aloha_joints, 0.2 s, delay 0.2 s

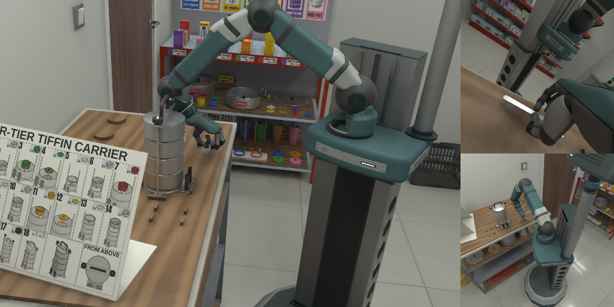R joints 64 49 90 82 -170, 221 -378 939, -13 3 -99, -31 95 7, 0, tips 18 33 106, 20 53 109, 7 44 67. Torso joints 701. Base. Camera 1325 459 1620, -74 -51 -45, -59 80 6
[1.118, 0.852, 1.573, 1.436, -2.967, 0.00, 0.018, 0.033, 0.106, 0.020, 0.053, 0.109, 0.007, 0.044, 0.067, 0.701, 0.000, 0.000, 0.000]

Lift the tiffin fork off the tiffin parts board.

[1.121, 0.828, 1.596, 1.416, -2.949, 0.00, 0.018, 0.035, 0.104, 0.020, 0.048, 0.106, 0.007, 0.044, 0.066, 0.701, 0.000, 0.000, 0.000]
